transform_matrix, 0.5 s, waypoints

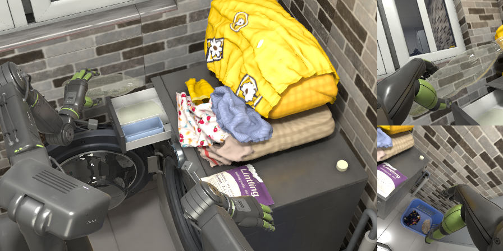R 427 6 264, 0 0 -100, 100 0 0, 96, tips 15 -12 123, 21 106 124, 4 106 125, -13 107 122, -28 104 102. L 308 714 73, 68 47 -56, -17 -65 -74, 63, tips 16 -10 125, 21 -87 125, 4 -87 125, -13 -88 121, -27 -89 109. Camera 35 -578 1483, 26 57 -78, 91 -41 0
right matrix: 0.001 1.000 -0.002 0.427 1.000 -0.001 -0.002 0.006 -0.002 -0.002 -1.000 0.264; gripper: 0.096; thumb: 0.015 -0.012 0.123; index: 0.021 0.106 0.124; middle: 0.004 0.106 0.125; ring: -0.013 0.107 0.122; little: -0.028 0.104 0.102
left matrix: 0.717 -0.167 0.677 0.308 -0.598 -0.646 0.474 0.714 0.358 -0.745 -0.563 0.073; gripper: 0.063; thumb: 0.016 -0.010 0.125; index: 0.021 -0.087 0.125; middle: 0.004 -0.087 0.125; ring: -0.013 -0.088 0.121; little: -0.027 -0.089 0.109

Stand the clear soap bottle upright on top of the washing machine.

right matrix: 0.001 1.000 -0.001 0.427 1.000 -0.001 -0.001 0.006 -0.001 -0.001 -1.000 0.264
left matrix: 0.543 -0.008 0.840 0.369 -0.501 -0.806 0.316 0.534 0.674 -0.592 -0.441 0.117; gripper: 0.048; thumb: 0.016 -0.031 0.122; index: 0.021 -0.076 0.125; middle: 0.004 -0.081 0.125; ring: -0.012 -0.084 0.121; little: -0.028 -0.090 0.109
